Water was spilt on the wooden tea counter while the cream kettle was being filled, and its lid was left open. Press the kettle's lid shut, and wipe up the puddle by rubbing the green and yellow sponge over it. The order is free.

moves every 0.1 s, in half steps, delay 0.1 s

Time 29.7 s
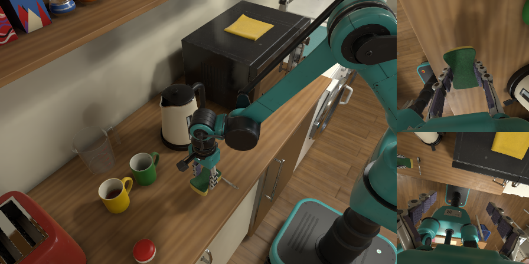C548 R568592459500600500562500578116e668540424 L500695376499600499422500563045e569563360

L598496603
L599496601
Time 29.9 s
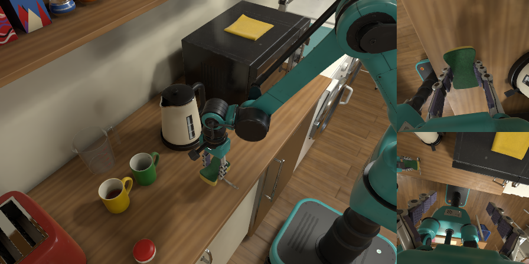C548 R567592459500600500562500578116e668540424 L508695385499600499422500563045e572561364

L599496601
L599494601501498498500
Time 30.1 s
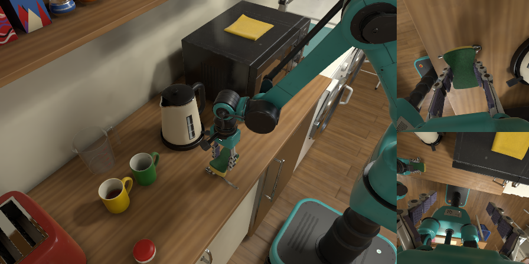C548 R567592459500600500562500578116e668540424 L517695394499600499422500563045e576559369

L598496603
L596502602
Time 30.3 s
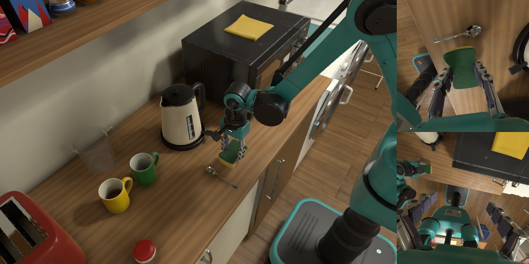C548 R567592459500600500562500578116e668540424 L525694402499600499422500562045e580557373

L596514599
L584532587
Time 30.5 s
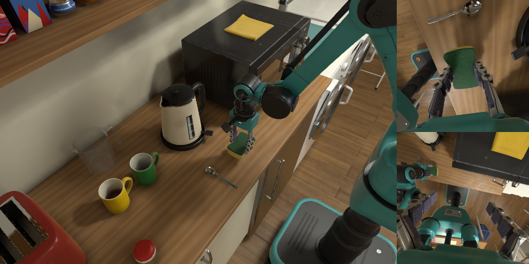C548 R568592459500600500562500578116e668540424 L533695411500600499422500562045e583557377

L567554569
L546562546
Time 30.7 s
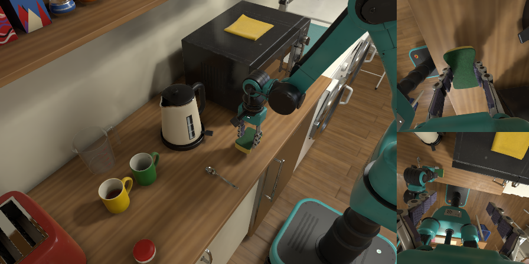C548 R568592459500600500562500578116e668540424 L540698419499600499422500562045e585558382

L528558527
L515540514
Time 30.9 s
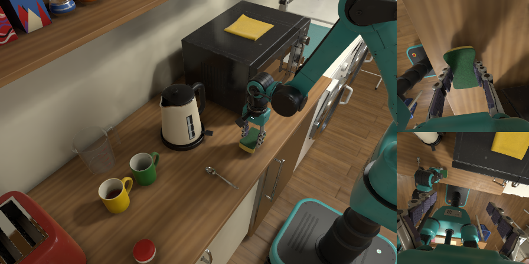C548 R568592459500600500562500578116e668540424 L544704422500600499422500562045e584561387

L508520505
hold
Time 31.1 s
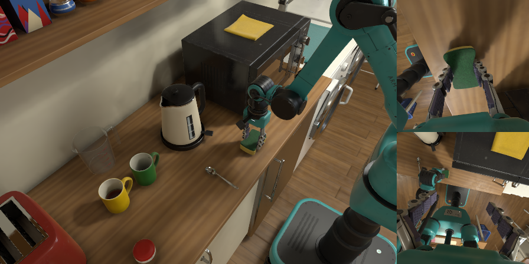C548 R567592459500600500562500578116e668540424 L545708424500600500422500562045e582565390

hold
hold
